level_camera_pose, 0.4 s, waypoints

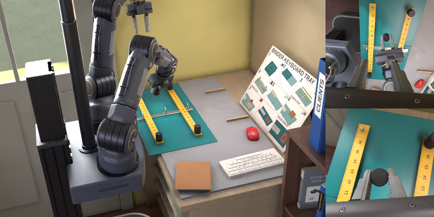R -90 1020 1898, -28 86 43, 84 0 55, 27. L -138 741 1959, 6 97 -23, 96 0 27, 39. Base. Camera 1111, -3 51 86, 100 6 0
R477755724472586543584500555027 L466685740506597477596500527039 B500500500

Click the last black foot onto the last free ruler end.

R457755740462586535568500573000
